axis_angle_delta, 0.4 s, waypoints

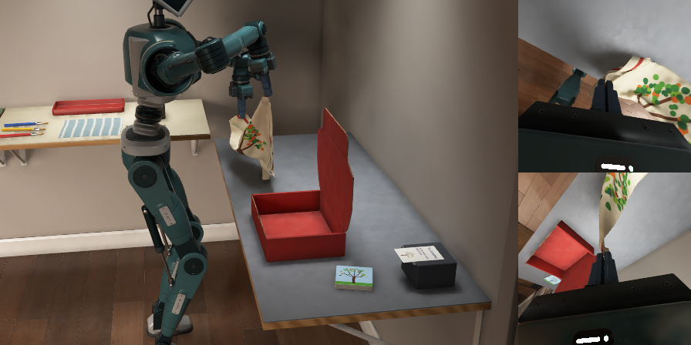R 374 -246 369, 21 -4 -98, 44 90 6, 2. L 318 60 199, 0 -1 -100, 32 -95 1, 2. Base. Camera 35 -2467 996, 13 92 -38, 99 -14 -1

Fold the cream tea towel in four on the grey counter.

right position: -1.6 1.2 -2.5; rotation: -0.05 0.45 0.89 11.6; gripper: 0.0
left position: 0.8 8.6 4.1; rotation: 0.10 0.02 -0.99 7.5; gripper: 0.1
base: 0.0 0.0 0.0
